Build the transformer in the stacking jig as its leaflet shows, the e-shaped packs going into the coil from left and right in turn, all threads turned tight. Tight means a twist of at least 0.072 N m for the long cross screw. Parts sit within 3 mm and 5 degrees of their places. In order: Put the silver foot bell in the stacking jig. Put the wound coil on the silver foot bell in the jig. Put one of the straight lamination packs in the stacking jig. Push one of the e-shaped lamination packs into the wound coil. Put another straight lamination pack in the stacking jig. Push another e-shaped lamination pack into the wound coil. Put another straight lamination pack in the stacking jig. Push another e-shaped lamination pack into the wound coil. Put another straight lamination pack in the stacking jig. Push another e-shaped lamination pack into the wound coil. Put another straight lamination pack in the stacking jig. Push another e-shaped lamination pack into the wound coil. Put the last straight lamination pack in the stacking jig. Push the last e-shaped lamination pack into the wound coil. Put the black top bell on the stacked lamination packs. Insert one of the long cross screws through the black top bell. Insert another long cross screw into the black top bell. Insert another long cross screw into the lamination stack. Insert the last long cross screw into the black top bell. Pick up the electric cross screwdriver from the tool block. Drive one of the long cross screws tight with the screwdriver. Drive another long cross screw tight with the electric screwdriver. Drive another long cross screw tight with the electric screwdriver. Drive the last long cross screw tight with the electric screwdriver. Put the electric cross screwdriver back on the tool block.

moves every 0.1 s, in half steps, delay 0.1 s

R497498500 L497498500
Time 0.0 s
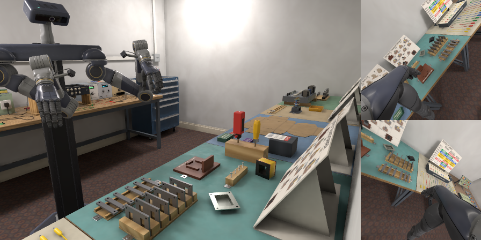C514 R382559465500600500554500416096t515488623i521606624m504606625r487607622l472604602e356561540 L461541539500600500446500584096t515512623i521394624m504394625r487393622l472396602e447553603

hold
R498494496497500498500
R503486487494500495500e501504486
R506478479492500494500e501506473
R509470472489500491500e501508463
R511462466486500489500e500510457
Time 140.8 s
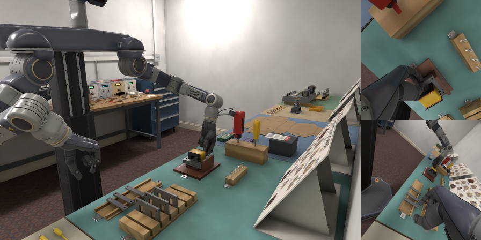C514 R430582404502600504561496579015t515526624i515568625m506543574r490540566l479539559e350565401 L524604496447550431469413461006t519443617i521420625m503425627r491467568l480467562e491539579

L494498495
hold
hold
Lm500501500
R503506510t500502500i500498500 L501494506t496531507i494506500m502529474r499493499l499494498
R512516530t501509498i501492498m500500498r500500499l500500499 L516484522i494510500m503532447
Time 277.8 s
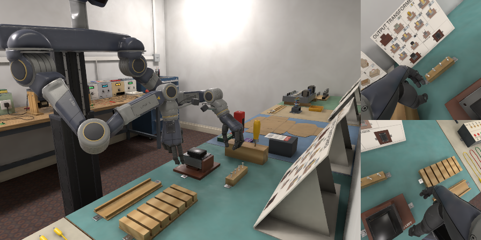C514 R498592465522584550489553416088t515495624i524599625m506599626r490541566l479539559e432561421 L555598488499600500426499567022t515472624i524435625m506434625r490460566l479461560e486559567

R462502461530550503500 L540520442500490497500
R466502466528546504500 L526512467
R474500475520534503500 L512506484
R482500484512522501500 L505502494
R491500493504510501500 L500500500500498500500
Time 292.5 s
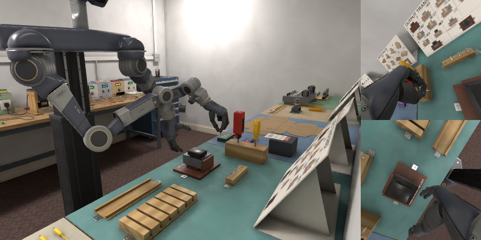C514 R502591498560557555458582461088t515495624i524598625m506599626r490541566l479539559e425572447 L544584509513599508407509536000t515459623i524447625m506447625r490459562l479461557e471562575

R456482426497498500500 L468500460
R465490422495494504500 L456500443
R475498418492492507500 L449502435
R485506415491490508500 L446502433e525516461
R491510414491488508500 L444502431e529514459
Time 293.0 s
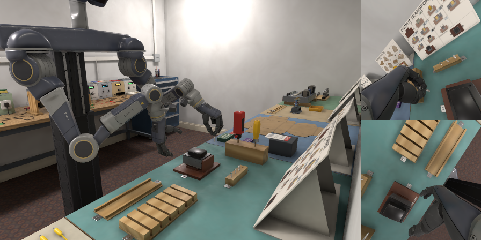C514 R492589477556562555457579456088t515495624i524598625m506599626r490541566l479539559e416577440 L534584496513599508407509536000t515459623i524447625m506447625r490459562l479461557e473566569

R493510414491488508500 L444500431e530514452
R494510419490488510500 L446502433e529516446
R495508435491490508500 L451510439e521516450
R496506456494494505500 L460520451
R498502476 L476526472
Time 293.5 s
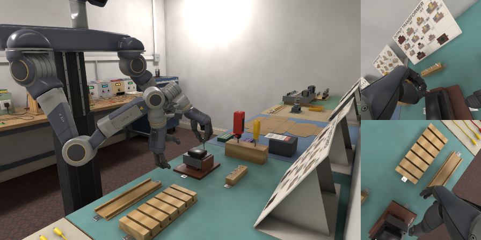C514 R491592457545570556456572445088t515495624i524598625m506599626r490541566l479539559e415577433 L521586478513599509407509536000t515459623i524447625m506447625r490459562l479461557e480570556

R497500490499498502500 L491528493
L497520500
L499508502
hold
hold
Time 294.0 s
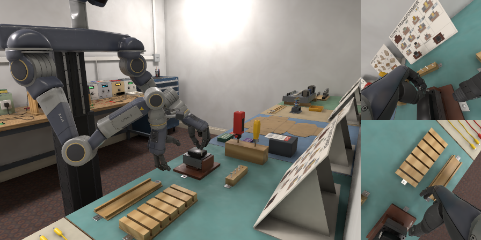C514 R491592455543571556456571444088t515495624i524598625m506599626r490541566l479539559e415576432 L519592476513599509407509536000t515459623i524447625m506447625r490459562l479461557e479572554

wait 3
L497500500
hold
hold
L497506500496500505500
L499514502494500511500
L498516503494500508500
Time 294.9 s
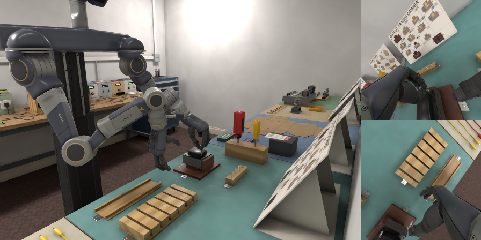C514 R491592455543571556456571444088t515495624i524598625m506599626r490541566l479539559e415576432 L519592476511599508407508536000t515459623i524447625m506447625r490459562l479461557e478572555

L496514502
L497512500
L498510499
L498510499
L497512500
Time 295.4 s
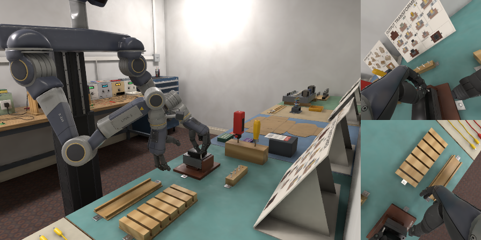C514 R491592455543571556456571444088t515495624i524598625m506599626r490541566l479539559e415576432 L519596476508600505407506536000t515459623i524447625m506447625r490459562l479461557e475573556

hold
L497500500500500500500
hold
hold
Lt500501500i500499500m500499500
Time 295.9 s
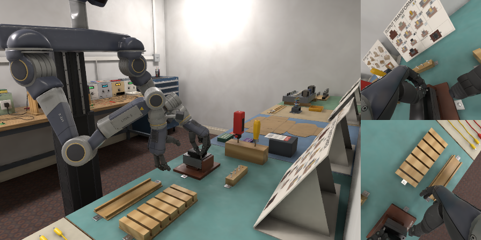C514 R491592455543571556456571444088t515495624i524598625m506599626r490541566l479539559e415576432 L519598476508600505407505536000t515459623i524447625m506447625r490459562l479461557e474573557

Lt500505501i500495501m500495500r500500501l500500501
Lt500510501i500490501m500490500r500500502l500500502
Lt500511501i500489501m500489501r500501503
Li500492500r500500502
Lm500497500r500500502l501500501
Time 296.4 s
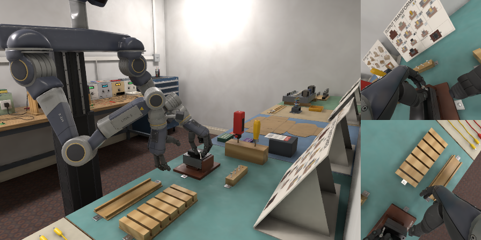C514 R491592455543571556456571444088t515495624i524598625m506599626r490541566l479539559e415576432 L519598476508600505407505536018t515469624i524437626m506436625r490460565l478461559e474573557

Lr500500501
hold
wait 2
L497480500t500502500i500498500m500498500
L497464498
L491470488e525496481
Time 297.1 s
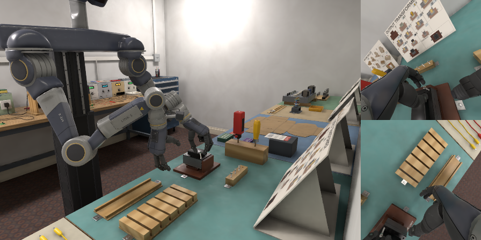C514 R491592455543571556456571444088t515495624i524598625m506599626r490541566l479539559e415576432 L519595476508600505407505535024t515472625i524433626m506434625r490460566l479461560e475573556

L489488481
L491504485
L495516494
hold
L497504500
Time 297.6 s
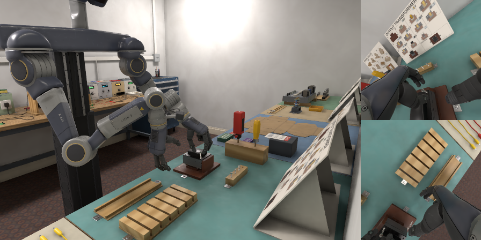C514 R491592455543571556456571444088t515495624i524598625m506599626r490541566l479539559e415576432 L518595473508600505407505535026t515473625i524433626m506433625r490460566l479461560e477573553

hold
hold
Lt500495500i500505500m500504500
Lt500494500m500505500
Lt500494500i500506500m500505500
Lt500495500i500506500m500505500
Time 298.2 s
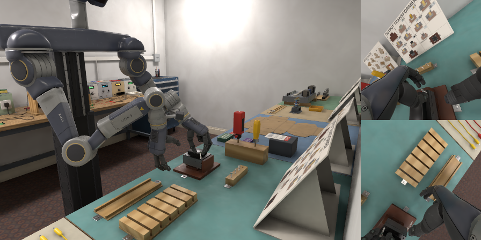C514 R491592455543571556456571444088t515495624i524598625m506599626r490541566l479539559e415576432 L518595473508600505407505536017t515469625i524437626m506437625r490460566l479461560e477573553

Lt500495500i500506500m500505500
Lt500495500i500506500m500505500
L497498500t500495500i500506500m500505500
Lt500495500i500506500m500505500
Lt500497500m500501500
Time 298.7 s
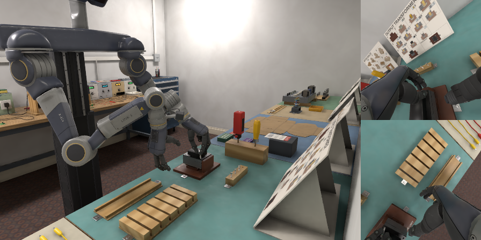C514 R491592455543571556456571444088t515495624i524598625m506599626r490541566l479539559e415576432 L518595473508600505407505536002t515462625i524446626m506444626r490460566l479461560e477573553

L502496504t500495498i499502499m500502499r500500499l500500499
L505496509t500494497i499501498m500502498r500500497l500500497
L510496510t500493498i499503499m500506498
L508498509m500504499r500500497l500500497
L503502510r500500497l500500498
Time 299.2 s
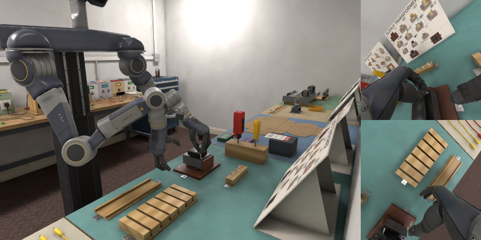C514 R491592455543571556456571444088t515495624i524598625m506599626r490541566l479539559e415576432 L519595475508600505407505536000t515458623i524448625m506447624r490460564l479461557e477572555

L497504508r500500497l500499498
L493502502t501495498r500499498l500499498
L491502495
L496504495r499499499
L502504497t500497499
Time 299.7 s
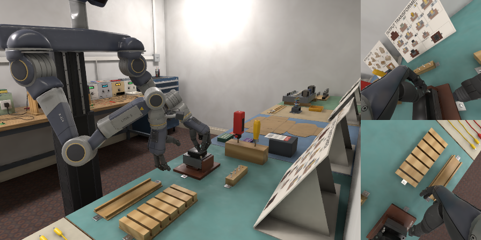C514 R491592455543571556456571444088t515495624i524598625m506599626r490541566l479539559e415576432 L519595476508600505407505536000t515457624i524449626m506448625r490459560l478460554e476573556

L503504500
L498504503l501500501
Lr500500501
hold
hold
